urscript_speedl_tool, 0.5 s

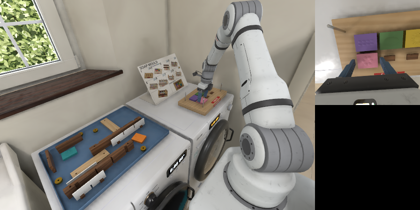R 268 508 842, -7 100 6, 68 1 73, 74. Base. Camera 1424, -4 54 84, 100 7 0

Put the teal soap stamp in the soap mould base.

speedl(in_tool([0.040, -0.068, -0.146, 0.00, 0.00, 0.00]), a=5)
rq_move(74)
set_base([0.000, 0.000, 0.000])
